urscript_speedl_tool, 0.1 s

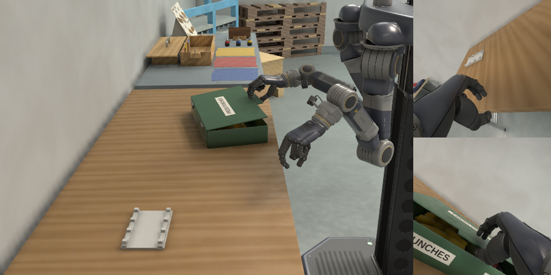R 172 592 1826, -67 74 -11, -73 -67 -12, 22, tips 15 29 124, 23 65 125, 6 65 125, -10 40 66, -21 39 60. L 233 615 1266, -16 99 -6, 92 17 36, 32, tips 15 -24 124, 24 -70 125, 7 -70 125, -10 -41 66, -22 -39 60. Base. Camera 1542, -1 38 92, 100 4 0

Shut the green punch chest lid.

speedl(in_tool([0.001, -0.030, 0.025, 0.00, 0.00, 0.00]), a=5) # right
rq_move(207) # right
set_thumb([0.000, 0.000, 0.000]) # right
set_index([0.000, 0.000, 0.000]) # right
set_middle([0.000, 0.000, 0.000]) # right
set_ring([0.000, 0.000, 0.000]) # right
set_little([0.000, 0.000, 0.000]) # right
speedl(in_tool([0.000, 0.000, 0.000, 0.00, 0.00, 0.00]), a=5) # left
rq_move(170) # left
set_thumb([0.000, 0.000, 0.000]) # left
set_index([0.000, 0.000, 0.000]) # left
set_middle([0.000, 0.000, 0.000]) # left
set_ring([0.000, 0.000, 0.000]) # left
set_little([0.000, 0.000, 0.000]) # left
set_base([0.000, 0.000, 0.00])
